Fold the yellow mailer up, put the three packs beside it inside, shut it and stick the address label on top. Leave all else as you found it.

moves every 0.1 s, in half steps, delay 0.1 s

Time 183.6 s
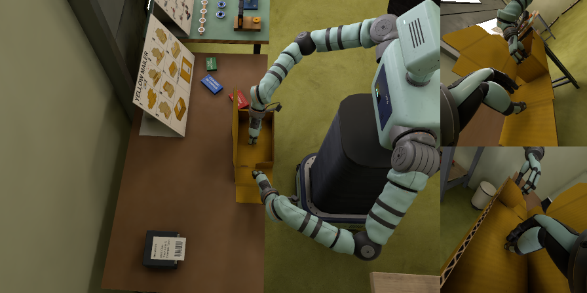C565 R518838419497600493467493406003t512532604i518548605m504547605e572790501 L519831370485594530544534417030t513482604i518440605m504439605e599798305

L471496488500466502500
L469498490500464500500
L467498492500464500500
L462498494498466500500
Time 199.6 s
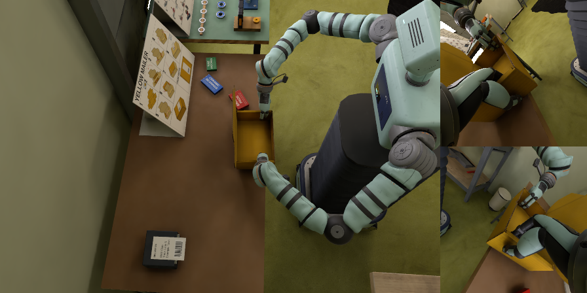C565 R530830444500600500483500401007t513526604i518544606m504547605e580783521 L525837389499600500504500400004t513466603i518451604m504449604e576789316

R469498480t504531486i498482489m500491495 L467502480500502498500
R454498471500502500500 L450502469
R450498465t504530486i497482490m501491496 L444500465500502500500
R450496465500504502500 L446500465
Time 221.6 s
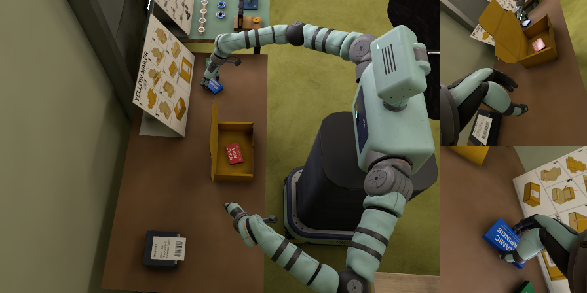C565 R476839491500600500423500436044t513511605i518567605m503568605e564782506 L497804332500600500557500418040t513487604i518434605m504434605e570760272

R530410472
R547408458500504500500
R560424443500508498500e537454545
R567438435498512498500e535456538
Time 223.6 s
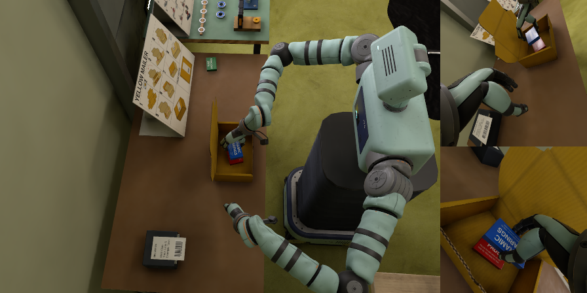C565 R497826404501600501402501482044t514511605i518567605m503568605e547782479 L497804332500600500557500418040t513487604i518434605m504434605e570760272

R502554504
R502528504
hold
R504498502500500502500
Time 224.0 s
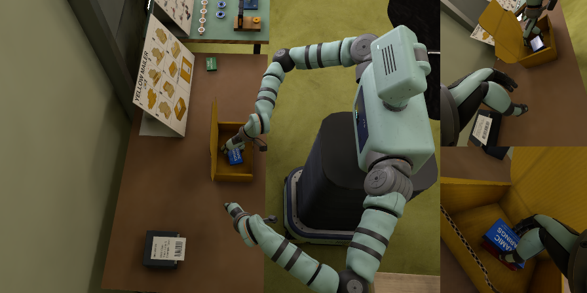C565 R497834404500600500402500482044t514511605i518567605m503568605e549786478 L497804332500600500557500418040t513487604i518434605m504434605e570760272

hold
hold
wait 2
R500496504
R500498504
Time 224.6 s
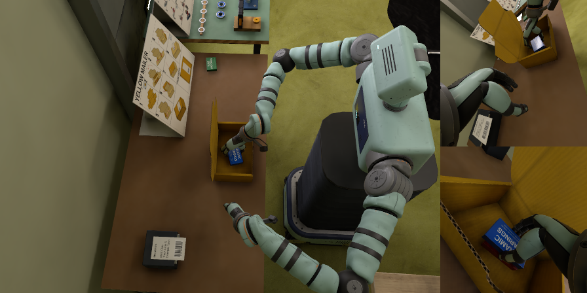C565 R497834404500600500402500482044t514511605i518567605m503568605e549787478 L497804332500600500557500418040t513487604i518434605m504434605e570760272

hold
R502496502
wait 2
Rt501517497i499489499m501494499
Rt500499500i500499500m500499500
Ri500501500m500501500
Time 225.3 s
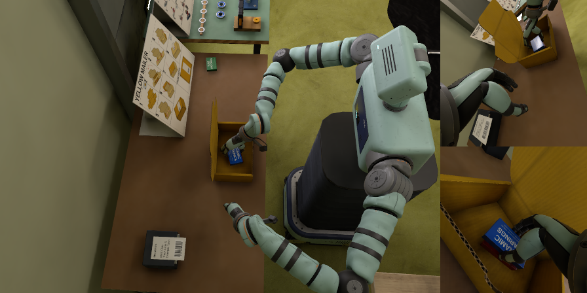C565 R497834405500600500402500482045t514510604i518567605m504568605e549787478 L497804332500600500557500418040t513487604i518434605m504434605e570760272

Rt500499500i500502500m500502500
Rt500499500i500502500m500503500
Rt500499500i500503500m500503500
Rt500492500i500508500m500508500
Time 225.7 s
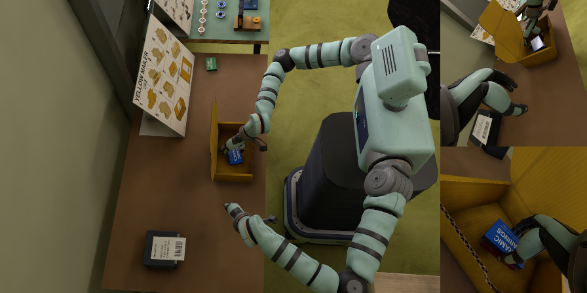C565 R497834405500600500402500482050t513507605i518570605m503570605e549787478 L497804332500600500557500418040t513487604i518434605m504434605e570760272

Rt500493500i500507500
Rt499496500i500504500m500503500
hold
R502472502t499501500
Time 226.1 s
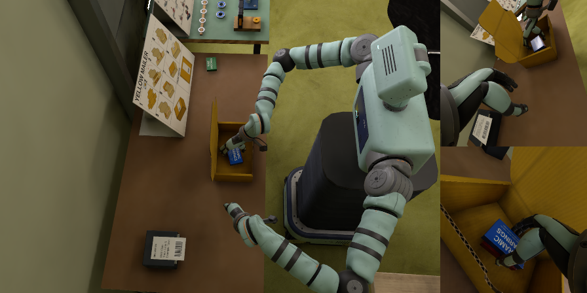C565 R497834405500600500402500482063t513501605i518577605m503577605e549787478 L497804332500600500557500418040t513487604i518434605m504434605e570760272

R502430502t500501500
R507408516
R515408539
R523428563e509456562
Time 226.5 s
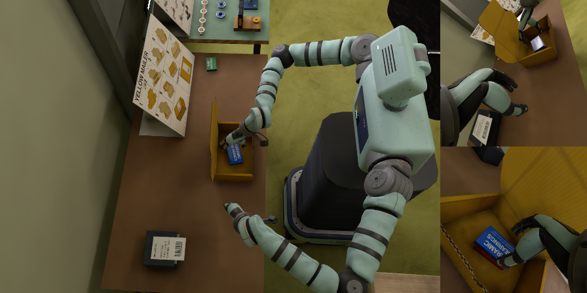C565 R498820407499600500402499482062t513502605i518577605m503576605e548779484 L497804332500600500557500418040t513487604i518434605m504434605e570760272

R528458586500498498500
R533478600
R536488604500498498500
R532494604
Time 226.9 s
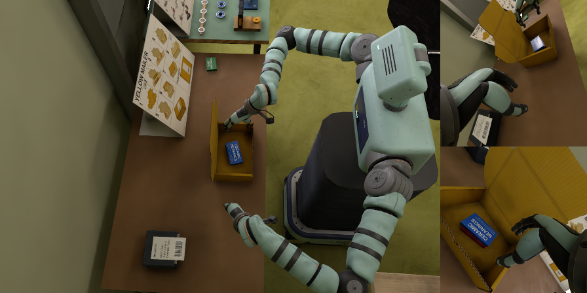C565 R504811426499600500402499481062t513502605i518577605m503576605e557773503 L497804332500600500557500418040t513487604i518434605m504434605e570760272

R524496605502498500500
R512498605
R496502607500502498500
R480508604500506498500
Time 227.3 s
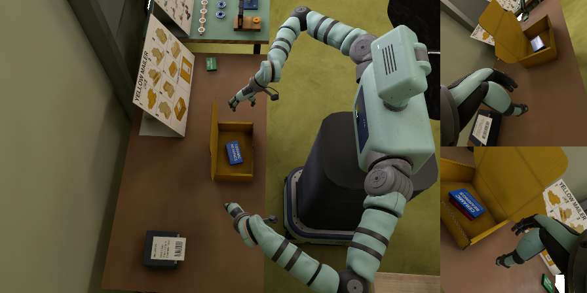C565 R508811449499600500402499479062t513502605i518577605m503576605e573768519 L497804332500600500557500418040t513487604i518434605m504434605e570760272

R467512601500508500500
R461512597500510500500
R461512595502510500500
R461512595502508500500
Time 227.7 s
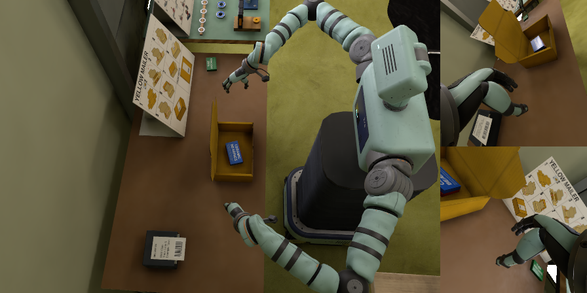C565 R500814471500600500401500486062t513502605i518577605m503576605e580766524 L497804332500600500557500418040t513487604i518434605m504434605e570760272

R461512595500508502500
R461512597500508502500
R459512595500508502500
R459512593502508502500
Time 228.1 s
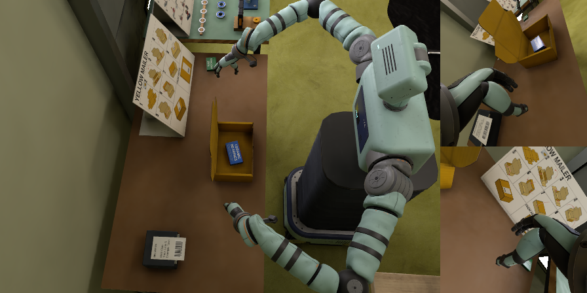C565 R491817493500600499400500491062t513502605i518577605m503576605e581766524 L497804332500600500557500418040t513487604i518434605m504434605e570760272

R459512595502508500500
R461512593500508500500
R461512593502508502500
R469510570502506502500
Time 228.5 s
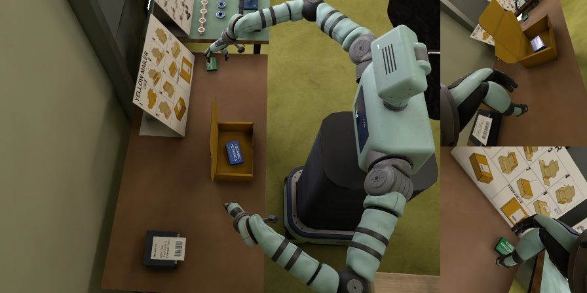C565 R481821514501600499400501497062t513502605i518577605m503576605e576769521 L497804332500600500557500418040t513487604i518434605m504434605e570760272

R486504531
hold
hold
hold
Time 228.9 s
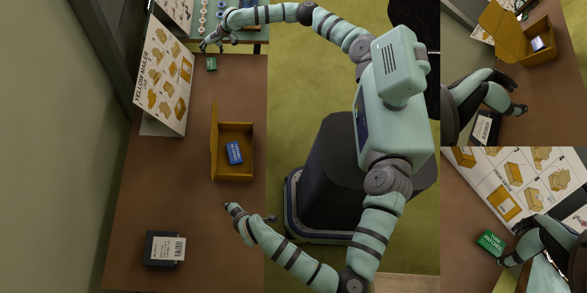C565 R478822521500600500400500499062t513502605i518577605m503576605e574770519 L497804332500600500557500418040t513487604i518434605m504434605e570760272

hold
hold
R502498496
hold
hold
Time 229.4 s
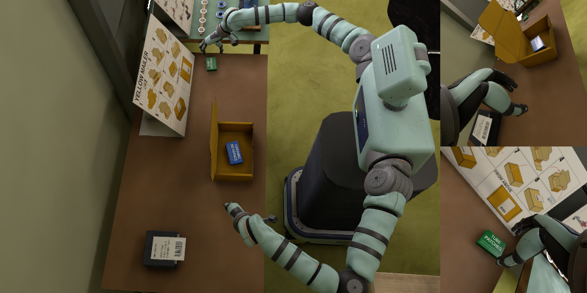C565 R478822521500600500400500499062t513502605i518577605m503576605e574770519 L497804332500600500557500418040t513487604i518434605m504434605e570760272

hold
R497524492500498500500
R491554487500494500500
R491560487500494500500
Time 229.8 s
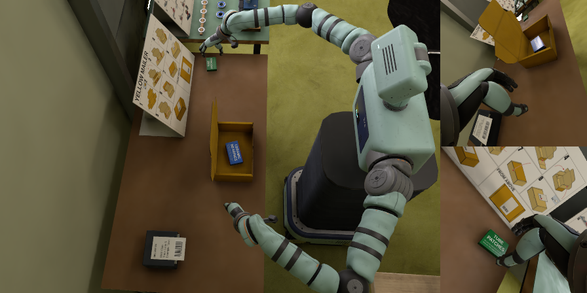C565 R477828519500600500400500497062t513502605i518577605m503576605e572773517 L498804332500600500557500418040t513487604i518434605m504434605e570760272

R495552490500496500500
R500540494
R502528498
R502512500
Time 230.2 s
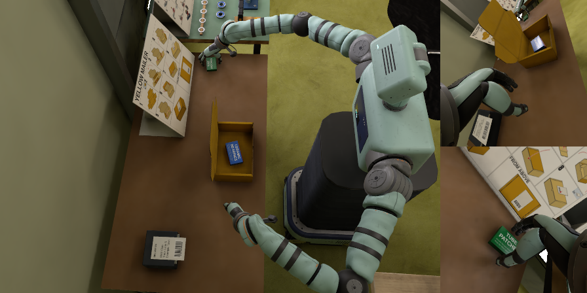C565 R476838518500600500400500495062t513502605i518577605m503576605e570778513 L497804332500600500557500418040t513487604i518434605m504434605e570760272

hold
hold
Rt500502500i500497500m500497500
Rt500508500i500492500m500492500
Rt500511500i500488500m500488500
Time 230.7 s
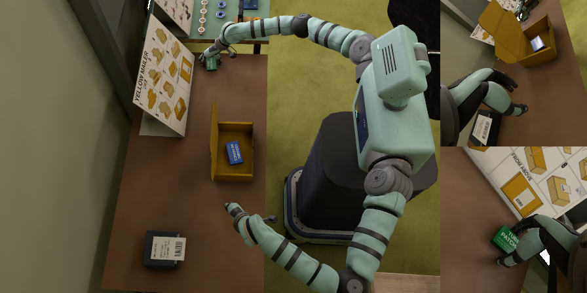C565 R476839518500600500400500495056t513505605i518573605m503573605e570779513 L497804332500600500557500418040t513487604i518434605m504434605e570760272

Rt500511500i500488500m500488500
Rt500510500i500488500m500488500
Rt500503500i500497500m500499500
Rt501517497i499492498m500497498
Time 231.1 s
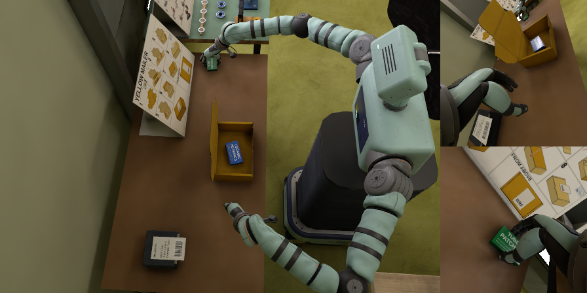C565 R476839518500600500400500495042t513510605i518564606m503564606e570779513 L497804332500600500557500418040t513487604i518434605m504434605e570760272

Rt502529493i499485496m500494497
Rt502532491i499482495m500491497
Rt503532490i499478494m500487496
Rm501487497
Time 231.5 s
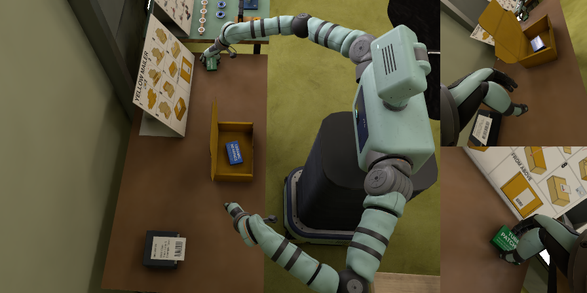C565 R476839518500600500400500495039t513513604i517565605m503565605e570779513 L497804332500600500557500418040t513487604i518434605m504434605e570760272

Ri500478494
Rt502531491
R504490496
R514460477
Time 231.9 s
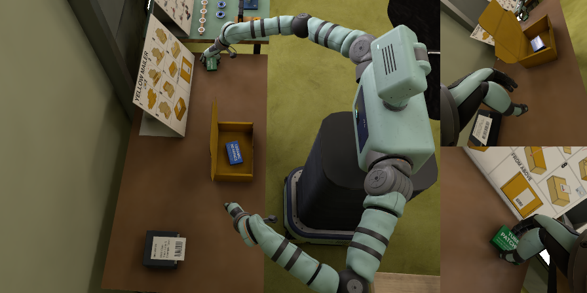C565 R476838518500600500400500495039t513513605i518564605m504565605e570778513 L497804332500600500557500418040t513487604i518434605m504434605e570760272

R525430456
R535428437500498500500
R540442423
R542458413498494500500e519472519
